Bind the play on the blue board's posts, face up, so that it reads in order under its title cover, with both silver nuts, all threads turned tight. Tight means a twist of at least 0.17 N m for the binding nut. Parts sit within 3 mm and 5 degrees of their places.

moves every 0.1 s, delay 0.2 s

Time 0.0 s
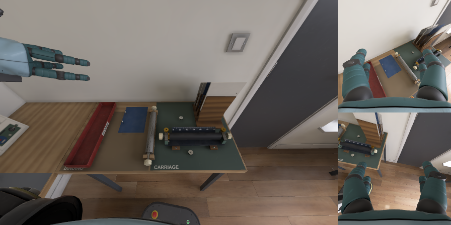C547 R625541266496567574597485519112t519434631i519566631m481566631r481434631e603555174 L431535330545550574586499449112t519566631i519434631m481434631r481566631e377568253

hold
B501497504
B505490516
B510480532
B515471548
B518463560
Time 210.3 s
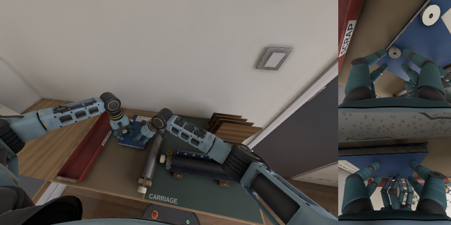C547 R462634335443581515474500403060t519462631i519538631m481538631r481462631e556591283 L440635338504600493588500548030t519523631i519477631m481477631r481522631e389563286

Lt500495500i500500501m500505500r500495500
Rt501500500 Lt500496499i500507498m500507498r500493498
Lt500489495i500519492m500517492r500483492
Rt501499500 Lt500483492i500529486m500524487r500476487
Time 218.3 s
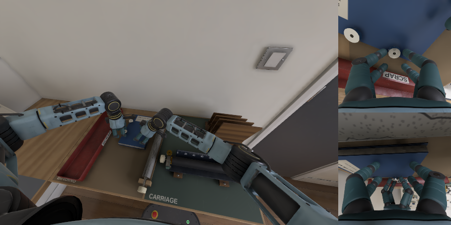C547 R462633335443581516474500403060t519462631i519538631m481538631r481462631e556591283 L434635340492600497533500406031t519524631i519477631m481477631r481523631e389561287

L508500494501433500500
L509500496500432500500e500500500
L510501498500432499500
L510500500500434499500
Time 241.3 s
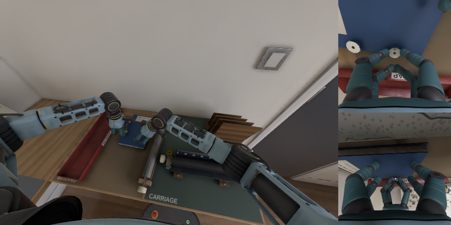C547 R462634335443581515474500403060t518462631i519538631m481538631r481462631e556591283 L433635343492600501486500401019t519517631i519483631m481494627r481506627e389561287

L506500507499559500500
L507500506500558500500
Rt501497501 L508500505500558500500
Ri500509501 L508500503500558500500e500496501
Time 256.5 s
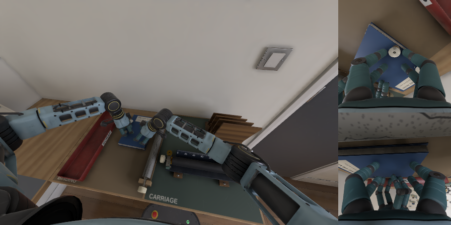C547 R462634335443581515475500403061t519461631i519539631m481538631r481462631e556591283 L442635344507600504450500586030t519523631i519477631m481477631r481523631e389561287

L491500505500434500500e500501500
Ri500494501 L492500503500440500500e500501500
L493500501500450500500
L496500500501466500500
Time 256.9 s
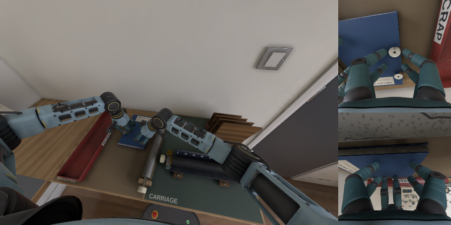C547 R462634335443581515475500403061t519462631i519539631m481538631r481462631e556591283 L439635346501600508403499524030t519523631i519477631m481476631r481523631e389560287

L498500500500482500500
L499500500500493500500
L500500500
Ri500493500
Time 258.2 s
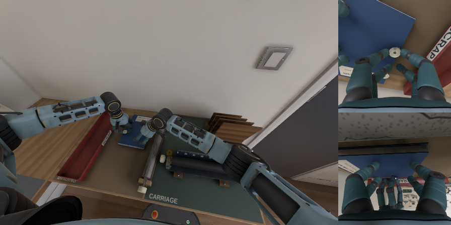C547 R462633335443581516474500403061t519462631i519539631m481538631r481462631e556591283 L437635346498600509401499485020t519518631i519482631m481491628r481509628e389560287

hold
hold
hold
Rt501504500
Ri500491500
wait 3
L502500499500507500500
L504500499500519500500
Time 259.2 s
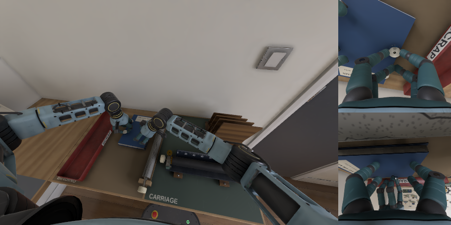C547 R463633335443581515475500403061t519462631i519539631m481538631r481462631e556591283 L437635346498600509401499485018t518517630i519483631m481495626r481505626e389560287

L506500499500530500500
Ri500490500 L507500498499536500500
Rt501504499 L507500498499538500500
L506500498500538500500
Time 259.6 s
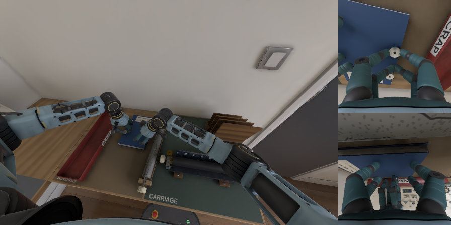C547 R462633335443581515475500403061t519462631i519539631m481538631r481462631e556591283 L438635346500600509400499508018t519517630i519483631m481495626r481505626e389560287

L505499499500531500500
L503500499500519500500
hold
Rt500504501
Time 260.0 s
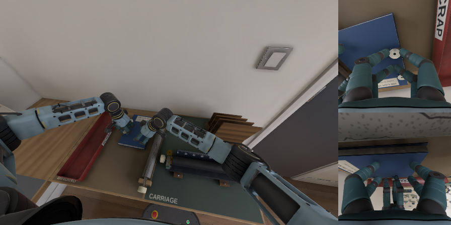C547 R463633335443581515475500403060t519462630i519538631m481538631r481462631e556591283 L440635345503600508412499547017t520516630i519483631m481495626r481505626e389560287

hold
hold
L504499501500515500500
Ri500492500 L506499500500527500500t498476489i501536478
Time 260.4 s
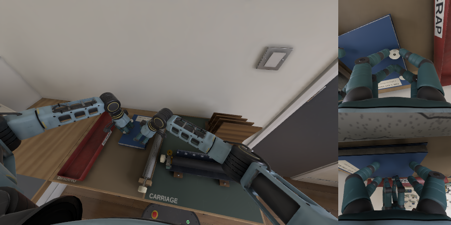C547 R463633335443581515474500403059t518462631i519537631m481538631r481462631e557591283 L440635345504600507414500551017t520516630i519483631m481495626r481505626e389560287

L506500500500525500500
L505500501500514500500
hold
Rt501503500 Li501533479
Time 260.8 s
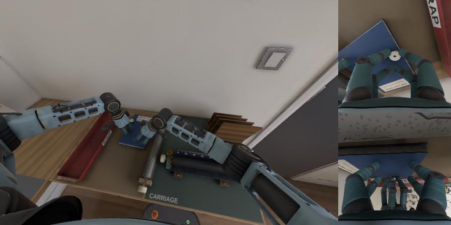C547 R463633336443581515474500403058t518463631i519537631m481538631r481462631e557591283 L441635345505600506428500570014t520515630i519485630m481495626r481505626e389560287

Ri500494501
Rt501502501 Lt499482492i501526486m500517490r500483490
Lt500494498i500509496m500506497r500494497
Lt500501500i500499500m500499500r500501500
Ri500495501 Lt500503500i500497500m500497500r500503500
Rt501501500 Lt499504500i500496500m500495500r500505500
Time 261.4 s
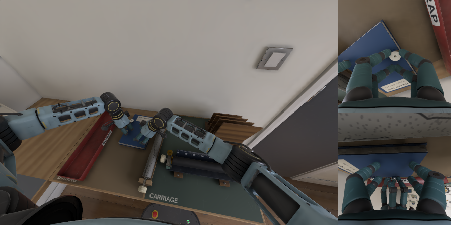C547 R463633336443581515474500403058t518463631i519537631m481538631r481462631e557591283 L441635345505600506430499571014t520516630i519485630m481495626r481505626e390560287

Lt499511500i500488500m500485503r500515503
Lt499511500i500487501m500483504r500517504
Rt502499500 Lt499508500i500492500m500485503r500515503
Lt499502500i500497500m500490502r500510502
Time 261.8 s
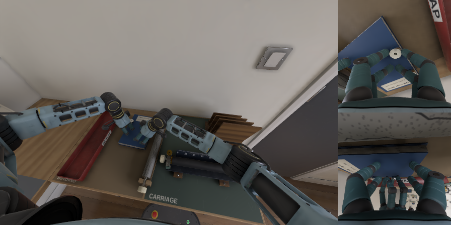C547 R462633335443581515475500403058t518464631i519538631m481538631r481462631e556591283 L442635345505600506430500572026t519522631i519480630m481489627r481511627e389560287

Ri500495500 Lt500499500
Rt501499500 L500500500
Rt501499500 Lr500502500
Rt501498500
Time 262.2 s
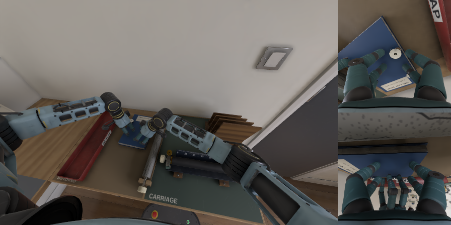C547 R462633335443581515475500403058t519463631i519537631m481538631r481462631e556591283 L441635345505600506430500571042t518529631i519472631m481474630r481526631e389560287

Lm500499500r500501500
Rt501498501i500496501
hold
L500498500
Ri500497501 L500490500
R502509501t501497501 L500479500
R502501501 L498465499
R502490500 L493456497e490484489
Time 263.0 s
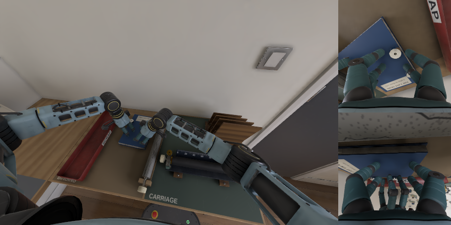C547 R462633335443581515475500403058t519463631i519537631m481538631r481462631e556591283 L441634345505600506430500571041t519529631i519472631m481472631r481528631e389560287

R504473497i500498500 L478452488
R508455490501501500500i500501500 L464451479
R516444481502501499500t499501499i500503499 L455454472
R523439475502501499500 L454459472
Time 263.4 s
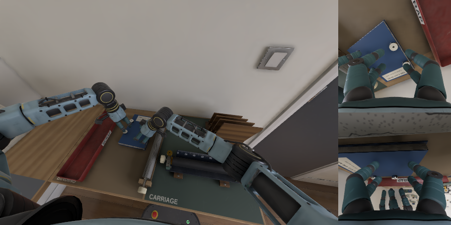C547 R463631334443581515474500403058t519461632i519535632m481538631r481462631e558590282 L439621343506600506430500571041t519529631i519472631m481472631r481528631e386556281

R529442475 L463468478
R531449479498499501500i500501500 L474477485
R527461484 L486487492
R520472488
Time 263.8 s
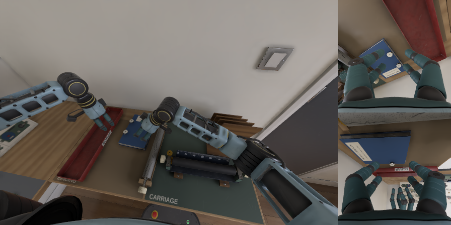C547 R470611328444581518473503404060t519462631i519537631m481538631r481462631e567587285 L424606335506600507430499571041t519529631i519472631m481472631r481528631e379551267

R511484492 L499498498
hold
hold
R501499499500499500500
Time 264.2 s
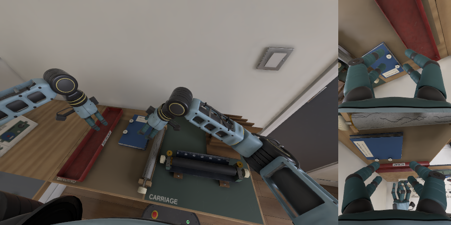C547 R477600323443581516474500404060t518462631i519538631m481538631r481462631e573584285 L420603332506600506430500571041t519529631i519472631m481472631r481528631e377551263

hold
hold
hold
hold
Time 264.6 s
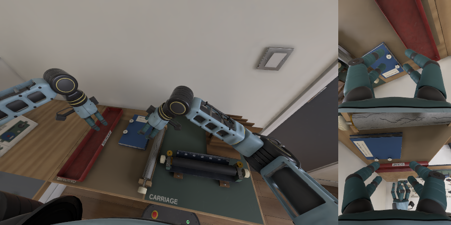C547 R477599323443581515474500403060t518462631i519538631m481538631r481462631e573584285 L420603332505600506430500571041t519529631i519472631m481472631r481528631e377551263

R502499499 L501500498
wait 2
L501499498
R501500498
hold
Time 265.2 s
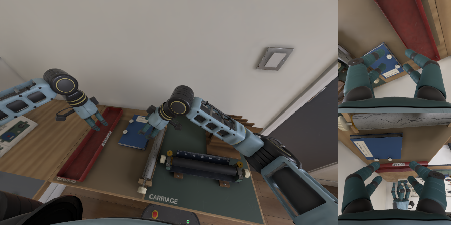C547 R478599323443581515475500403060t518462631i519538631m481538631r481462631e573584285 L420603332505600506430500571041t519529631i519472631m481472631r481528631e377551263

hold
hold
hold
hold
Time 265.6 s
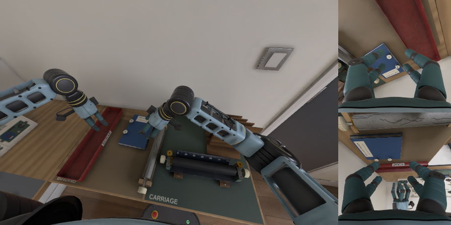C547 R478599323443581515474500403060t518462631i519538631m481538631r481462631e573584285 L420603332505600506430500571041t519529631i519472631m481472631r481528631e377551263

hold
hold
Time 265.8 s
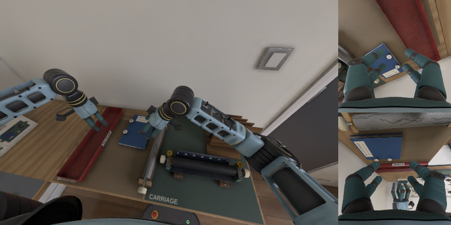C547 R478599323443581515475500403060t518462631i519538631m481538631r481462631e573584285 L420603332505600506430500571041t519529631i519472631m481472631r481528631e377551263

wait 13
R501499499
done
